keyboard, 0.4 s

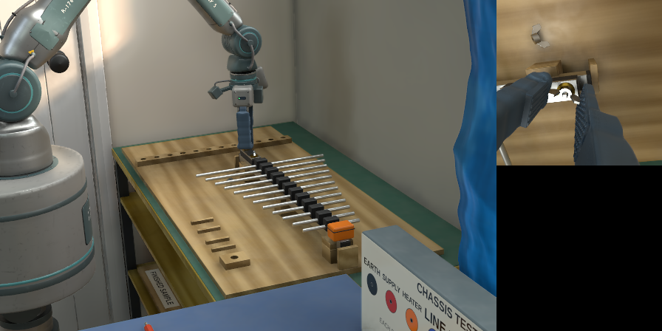R -32 613 1922, 0 100 0, 8 0 100, 30. Base. Camera 707, -2 33 94, 100 5 0

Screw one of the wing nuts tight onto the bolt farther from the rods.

> d3 s1 e11 x9
